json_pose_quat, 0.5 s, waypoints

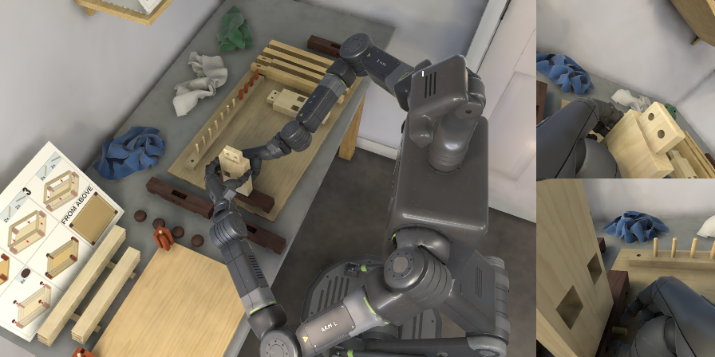R 494 -118 29, 22 64 -74, 95 -32 0, 12, tips 15 28 124, 16 64 125, 6 44 72, -10 40 65, -22 40 59. L 492 -77 158, -24 -93 -27, -97 25 -1, 74, tips 16 -3 125, 22 -92 125, 5 -92 125, -11 -92 122, -28 -90 109. Base. Camera 183 617 1223, 16 -53 -83, -97 -25 -3
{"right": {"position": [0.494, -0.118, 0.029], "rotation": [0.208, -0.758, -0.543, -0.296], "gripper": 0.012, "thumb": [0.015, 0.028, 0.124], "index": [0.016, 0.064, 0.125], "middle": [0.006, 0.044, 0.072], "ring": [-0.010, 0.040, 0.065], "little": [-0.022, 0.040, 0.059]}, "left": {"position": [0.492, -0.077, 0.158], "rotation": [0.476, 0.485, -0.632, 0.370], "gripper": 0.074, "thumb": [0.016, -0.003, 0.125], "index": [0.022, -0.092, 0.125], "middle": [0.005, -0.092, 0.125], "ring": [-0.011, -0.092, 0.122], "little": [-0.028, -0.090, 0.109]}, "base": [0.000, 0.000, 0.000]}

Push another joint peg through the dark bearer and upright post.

{"right": {"position": [0.503, -0.141, 0.052], "rotation": [0.157, -0.737, -0.600, -0.268], "gripper": 0.009, "thumb": [0.015, 0.029, 0.124], "middle": [0.006, 0.043, 0.074], "little": [-0.021, 0.039, 0.060]}, "left": {"position": [0.492, -0.077, 0.153], "rotation": [0.476, 0.487, -0.634, 0.367], "gripper": 0.059, "thumb": [0.012, -0.037, 0.121], "index": [0.020, -0.074, 0.125], "middle": [0.004, -0.082, 0.124], "ring": [-0.011, -0.088, 0.122]}}
